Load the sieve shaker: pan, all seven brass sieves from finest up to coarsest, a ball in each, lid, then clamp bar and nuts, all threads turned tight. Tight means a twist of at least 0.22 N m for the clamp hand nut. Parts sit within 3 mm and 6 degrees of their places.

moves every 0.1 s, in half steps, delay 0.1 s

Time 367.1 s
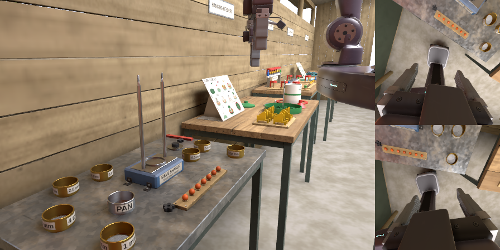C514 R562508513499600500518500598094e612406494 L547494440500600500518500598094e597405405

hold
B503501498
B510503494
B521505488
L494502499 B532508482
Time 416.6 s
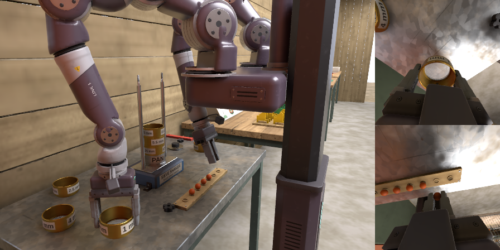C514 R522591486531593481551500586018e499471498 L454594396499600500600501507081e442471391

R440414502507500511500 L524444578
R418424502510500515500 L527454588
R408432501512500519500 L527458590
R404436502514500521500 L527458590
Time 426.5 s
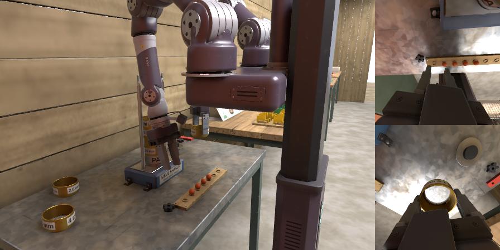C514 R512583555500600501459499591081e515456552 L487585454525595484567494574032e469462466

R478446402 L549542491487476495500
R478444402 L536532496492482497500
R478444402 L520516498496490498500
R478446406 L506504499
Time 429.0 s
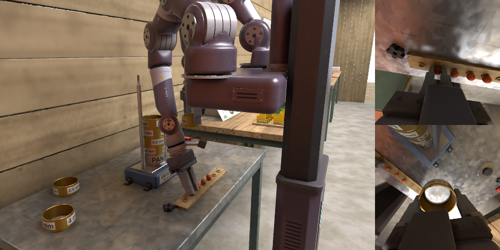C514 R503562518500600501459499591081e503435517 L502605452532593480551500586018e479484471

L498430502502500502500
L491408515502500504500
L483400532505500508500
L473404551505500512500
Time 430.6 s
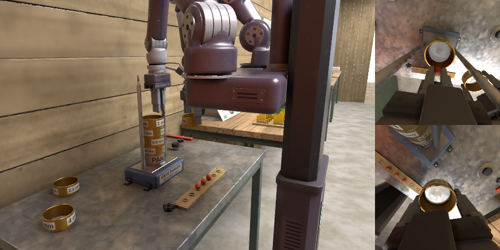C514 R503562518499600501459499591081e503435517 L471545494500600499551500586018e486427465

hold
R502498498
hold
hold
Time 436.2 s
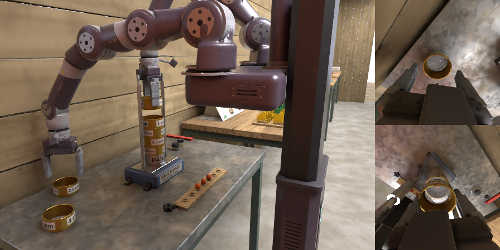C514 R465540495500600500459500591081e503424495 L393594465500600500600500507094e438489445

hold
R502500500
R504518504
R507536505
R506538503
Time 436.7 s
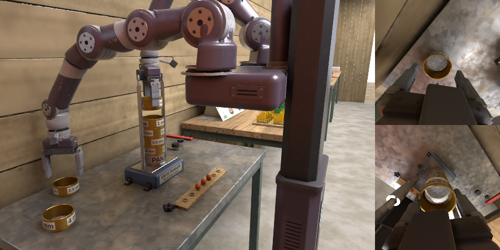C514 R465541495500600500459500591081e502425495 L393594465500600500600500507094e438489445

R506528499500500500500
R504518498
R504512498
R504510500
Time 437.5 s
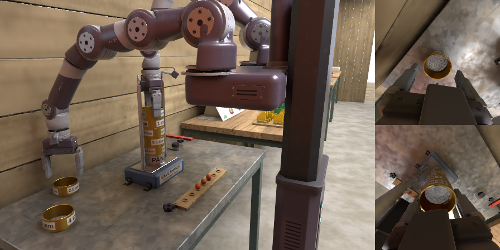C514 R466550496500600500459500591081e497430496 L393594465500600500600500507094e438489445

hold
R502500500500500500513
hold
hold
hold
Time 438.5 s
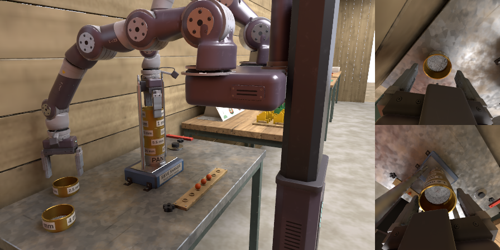C514 R466550496500600500459500591094e497430496 L393594465500600500600500507094e438489445

R504450500 L502538496
R521436488 L504552496
R551450467 L504546498
R580474454500502498500 L502532500
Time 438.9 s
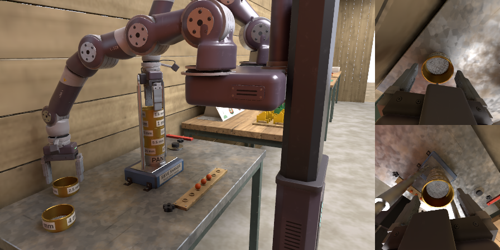C514 R467542495499600500459500591094e503424495 L393601464501600500600499507094e439496445

R593496450500504498500 L502516500
R593520468498510496500 L502506500500500502476
R586544497495520492500
R571562527495530486460
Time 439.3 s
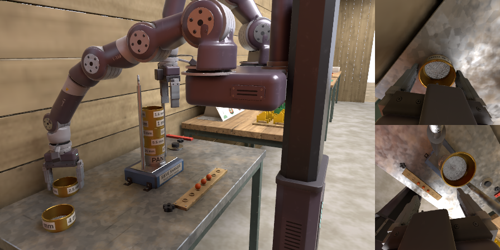C514 R485541486500600500463500593094e510419490 L393605464500600500600500507081e440502444

R551568549495534486460
R538570554495534486460
R533570551497534486500
R534572537499534486460 L502482500
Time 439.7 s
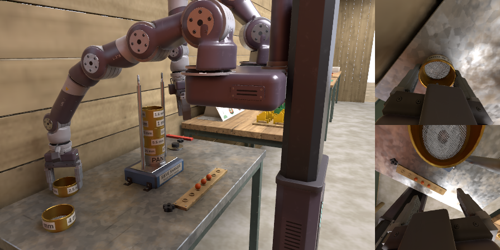C514 R496554495509599494485507599086e501429498 L393605464500600500600500507081e440502444

R534570519499534486476 L500452500
R534570501499534486500 L510424499
R534570482501534486500 L528408497
R533568465501534486500 L552412497
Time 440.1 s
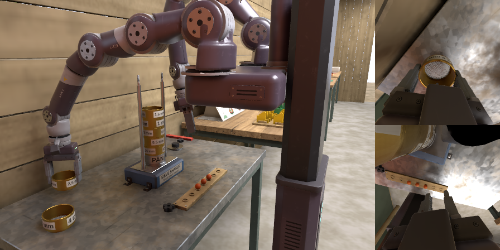C514 R503570500518598489511509599032e494444506 L393597464499600500600501507081e438490445

R531568449503534486500 L574426495
R530568441502534484500 L590440493
R530568437502532484500 L596444494
R526560441501528486500 L598446494
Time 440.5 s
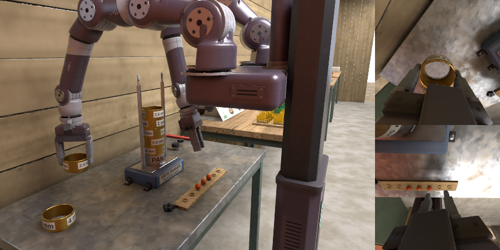C514 R509585490527595485536505593032e490461499 L406582464499600500600501507081e441466448

R521546452501522490500 L598446494
R513528471501516494500 L598446494
R505512487 L598446494
R500502496 L596448494
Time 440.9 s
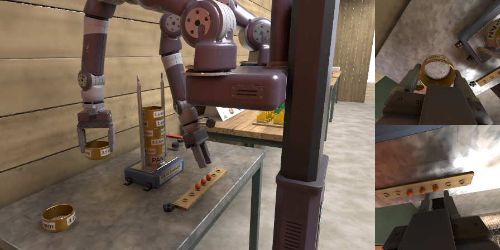C514 R514596480532593482551499586032e488473490 L426571463499600500600501507081e449449450

L596448494
L586454495
L568464495
L542476498
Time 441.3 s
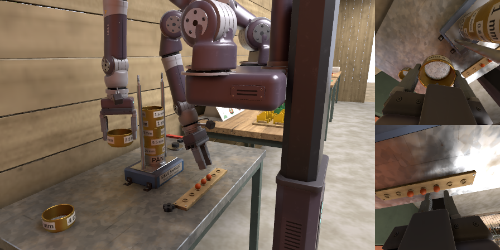C514 R514596480532593481552499586032e488474490 L445561462499600500600501507081e460437452

L520488498
hold
hold
hold
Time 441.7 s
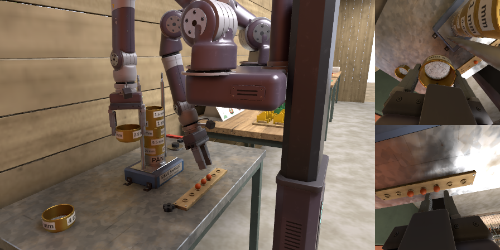C514 R514596480532593481552500586032e488474490 L450558461500600500600500507081e463433452

R511524493
R519546486
R519546486
R513534491
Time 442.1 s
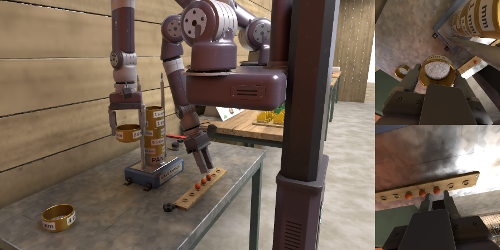C514 R516601478532593481552499586032e490479489 L450558461500600500600500507081e463433452

R510520495
R504510498
hold
hold
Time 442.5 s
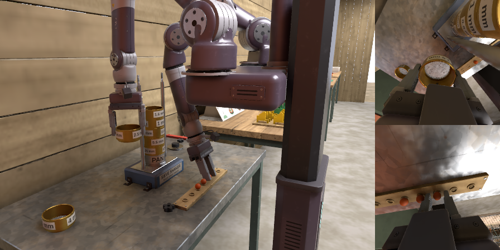C514 R518606477532593481552499586032e491484487 L450558461500600500600500507081e463433452

R500498500500500500477
hold
R502500500
hold
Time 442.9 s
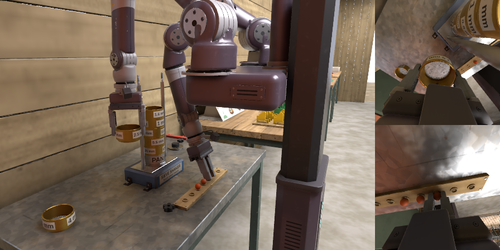C514 R518606477532593481552499586018e491484487 L450558461500600500600500507081e463433452

R500494500
R498468500
R494436503500500502500
R479416506503500506500
R463410510507500509500
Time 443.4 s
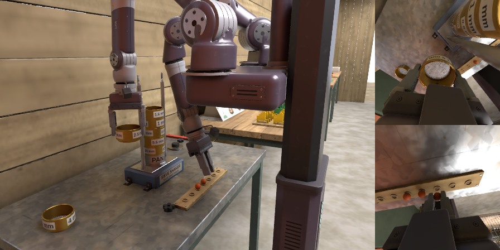C514 R517599477531593481552500586018e491477488 L450558461500600500600500507081e463433452

R451408513509500511500
R447408513509498513500
R445410516509498513500
R445410516509500513500
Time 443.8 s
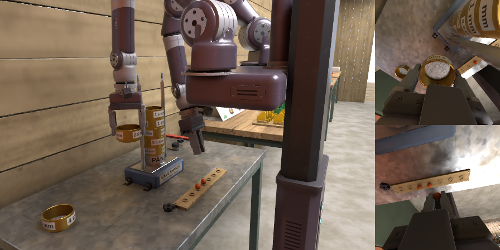C514 R507580480523596486552500586018e492455488 L450558461500600500600500507081e463433452

R443410516509500513500
R443410514509500513500
R445412514509500513500
R445412516510500515500
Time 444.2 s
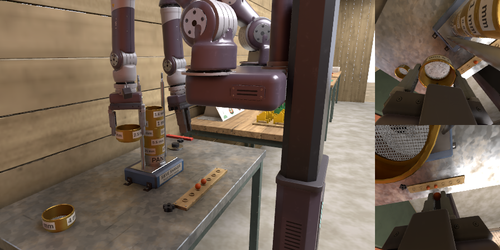C514 R495561483513599492551500586018e495435488 L450558461500600500600500507081e463433452

R444412520510500515500
R438416522509500513500
R427436532507500509500
R418458540505500506500
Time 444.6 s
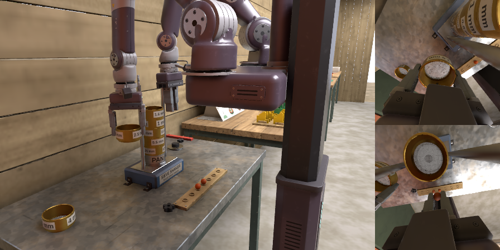C514 R483543486503600498551500586018e507421490 L450558461500600500600500507081e463433452

R428480541
R447494531502500502500
R474500517
hold
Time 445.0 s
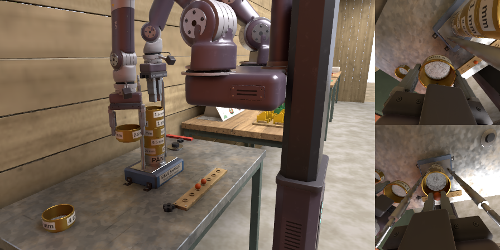C514 R468537494501600500551500586018e506422495 L450558462500600500600500507081e463433452

R500498500
R502498500
R502504500
R500528500
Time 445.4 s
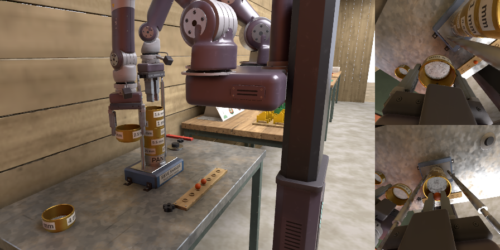C514 R467537495500600500551500586018e505422495 L450558461500600500600500507081e463433452

R500554498
R500560500
R502552500
R502530500
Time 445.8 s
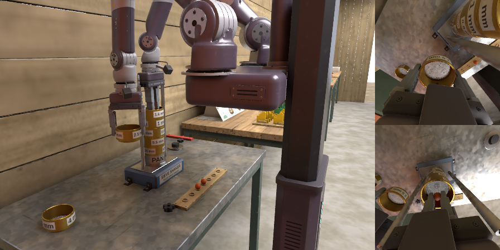C514 R467546495501600500551499586018e499428495 L450558461500600500600500507081e463433452

R502514500500500502510
R502504500
hold
hold
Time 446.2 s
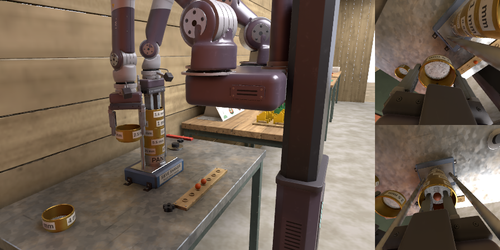C514 R466551495500600500551500586028e497431495 L450558461500600500600500507081e463433452

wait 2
R502494500
R504464498
R511436493
R542442476
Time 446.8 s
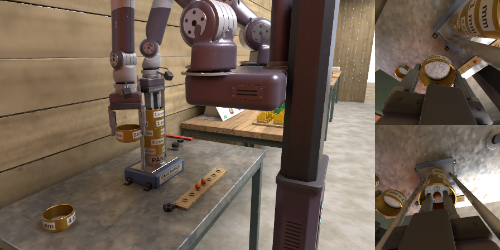C514 R467548495500600500551500586028e499429495 L450558461500600500600500507081e463433452

R576470458500500498500
R597506464497500494500
R601534484493500489504 L506496499
R594558513490500483500 L528484499
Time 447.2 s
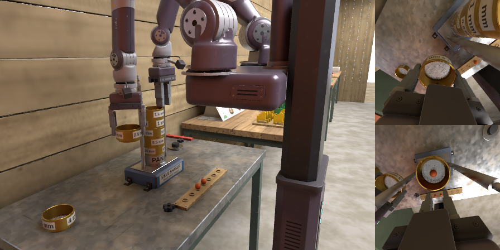C514 R479541489501600500551500586028e507420491 L450558461500600500600500507081e463433452

R580572536488500479500 L554470501
R573578547486500477500 L575456506
R569578549486500477500 L582448516
R570578551486500477500 L577444530
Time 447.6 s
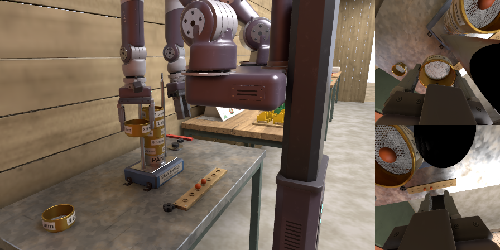C514 R496555494515599491552500586032e498430499 L460553462499600500600501507081e471427452

R567576549488500479500 L569444545
R554562541490500483500 L555446563
R539546530493498489500 L540448576
R522524516497498494500 L525450586
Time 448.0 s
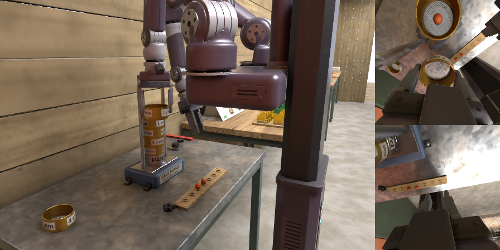C514 R510571505529594482552500585032e490448516 L474541471499600500600501507081e487418453

L509454588
L478468583
L451480573
L443492552
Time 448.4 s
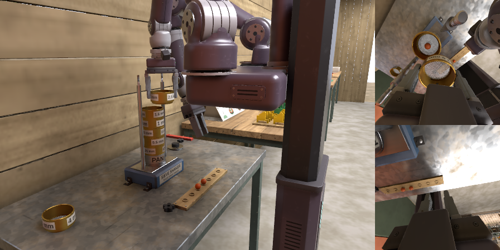C514 R512574507532593481551500586032e490452519 L475532488500600500600500507081e492416455

L453498533
L475500515
L492498505
hold
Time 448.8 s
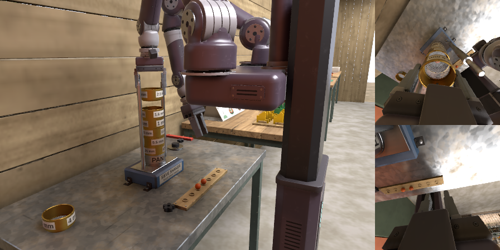C514 R512574507532593481551500586032e490452519 L466531496501600500600499507081e487420458

hold
L502518498
L502536498
L502538498
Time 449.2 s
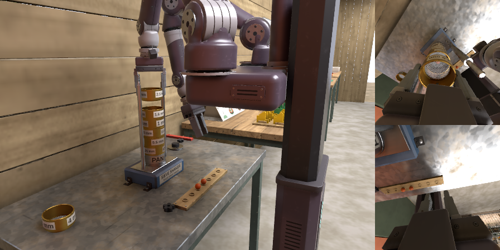C514 R512574507532593481551500586032e490451519 L466532497500600500600500507081e487421459

L504530498
L504520498
L502512498
L500508498
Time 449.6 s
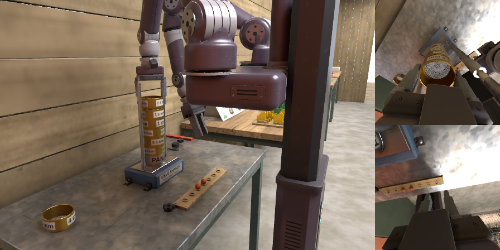C514 R512574507532593481551500586032e490451519 L466539496500600500600500507081e485425463

L500506498
L502504498
hold
hold
L502504498500500502513
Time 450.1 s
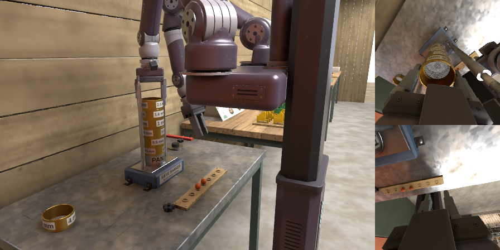C514 R512574507532593481551500586032e490452519 L466540496500600500600500507081e484425463

hold
hold
L502498500500500500500
L502480498
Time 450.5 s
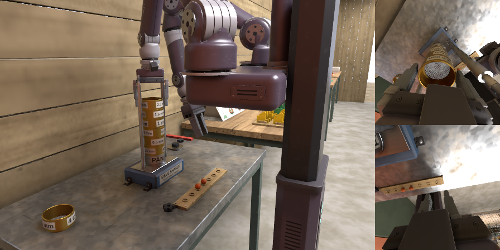C514 R512574507532593481551500586032e490452519 L466541496500600500600500507094e484426463

L502446498
L521434486
L557452466
L577482442
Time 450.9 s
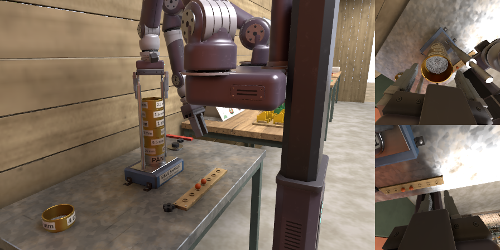C514 R512574507532593481551500586032e490452519 L467533495500600500600500507094e488420458

L571508423
R507508487 L539532410
R517524466e497528472 L499548406e495500494
R516540444 L469556409e446520503
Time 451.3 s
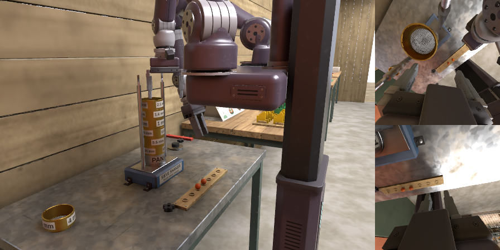C514 R513575506532593481552500586032e489452519 L480533481499600500600501507094e494415452

R507546429 L453558412
R494548420 L444560419
R483548415 L438562426
R477546414 L431560433500500500500
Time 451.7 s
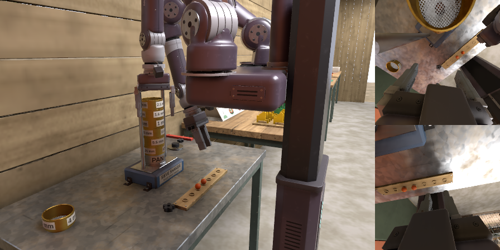C514 R514584492532593482551499586032e488462504 L471546463500600500600500507094e480421452

R475546416 L424558439
R478540426 L416556446
R482530444 L414554448
R488518465 L414554448
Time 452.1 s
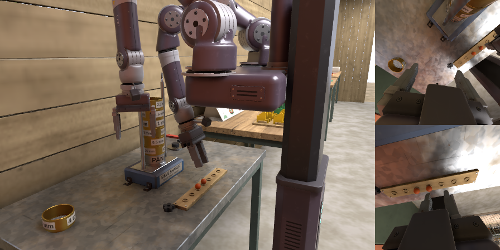C514 R510594475532593482551499586032e487471485 L456559449501600500600499507094e461433446

R494508484 L412554449
L410556449
L408556449
L408556449
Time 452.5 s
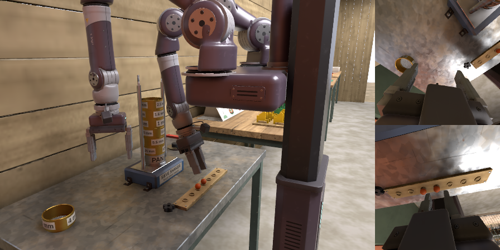C514 R509596471532593481551500586032e487474481 L439572438500600500600500507094e447446435

L410556447
L410556447
L410558447
L423554452
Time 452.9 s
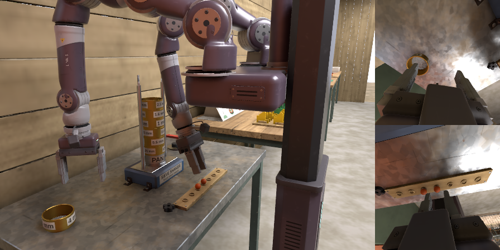C514 R508596471532593481551500586032e487474481 L421584426501600500600499507094e436459424

L440544460
L461526474
L483510490
L494500499
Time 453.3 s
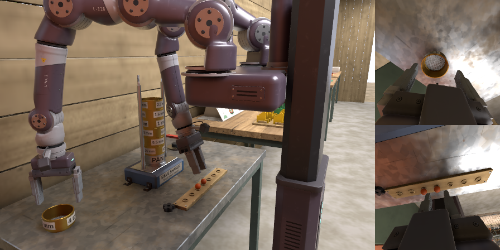C514 R508596470532593481551500586032e487474481 L409593418501600500600499507094e433471417

hold
hold
hold
R511522493 L502528498
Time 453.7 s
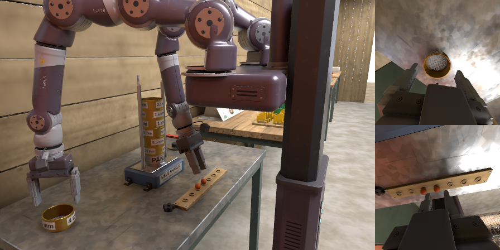C514 R508596471532593481551500586032e487474481 L408594418500600500600500507094e433471417

R521544486 L502554496
R521546488 L500558496
R513534493 L500544498
R508520497 L502526500
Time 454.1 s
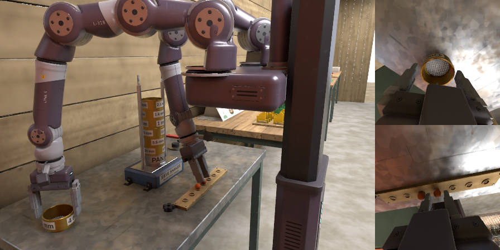C514 R512604468532593481551500586032e489481479 L407603417500600500600500507094e432480416

R504508498 L502512500
R502502500
R502500500
hold
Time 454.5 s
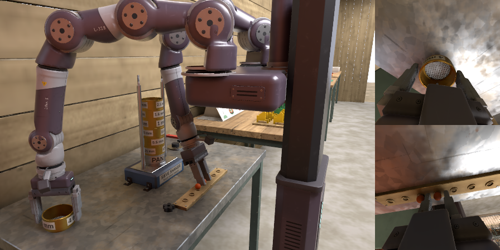C514 R512606468532593481551500586032e489483478 L407606417500600500600500507094e432484416

R500500500500500500477 L502498502500500500476
hold
hold
R502500500
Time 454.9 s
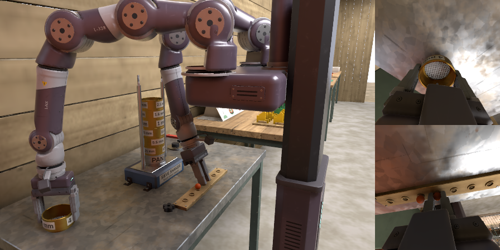C514 R512606468532593481551500586018e489483478 L407606417500600500600500507081e432484416

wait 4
R502494500 L502494500
R500464504 L502466500
R499430512500500502500 L502432500
R492416537503500506500 L504406504
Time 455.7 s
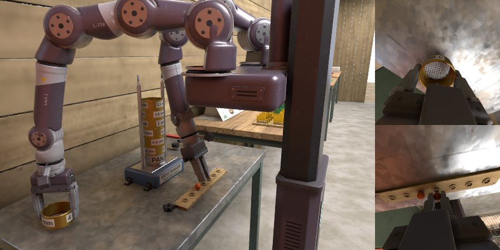C514 R512601468532593481551500586018e490480478 L407602417500600500600500507081e432481416

R488416562505500508500 L513398509
R484416576507500509500 L534404523
R482418580509500509500 L556418537
R482420580509500511500 L573430547
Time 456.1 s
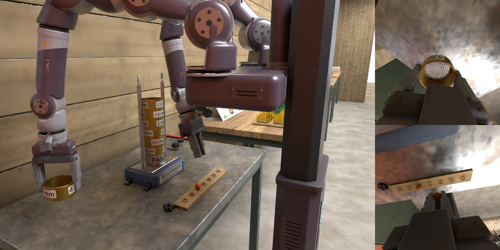C514 R508583481525595484552501586018e491461489 L412582420499600500600501507081e435462418

R480420578509500511500 L582438552
R475414571509500511500 L584442554
R468410560509500511500 L584442554
R459406536509500511500 L584444554
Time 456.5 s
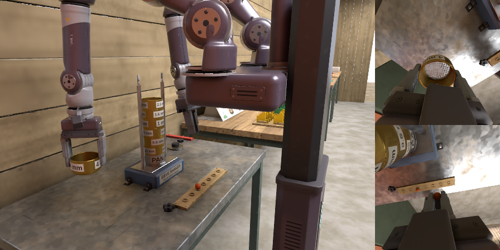C514 R503565497517598489552501585018e494442502 L428569431499600500600501507081e442446427

R455406513509500513500 L582444554
R448408487511500513500 L584444552
R442412468509500511500 L581444550
R439416456507500511500 L567454542
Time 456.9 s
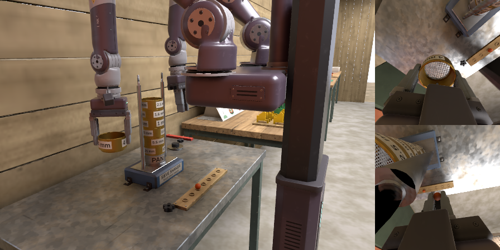C514 R492546497508600495552500585018e505423500 L445558442499600500600501507081e454433436

R433420454507500511500 L547466531
R421436474505500510500 L526482517
R410454501503500506500 L511494507
R418476520
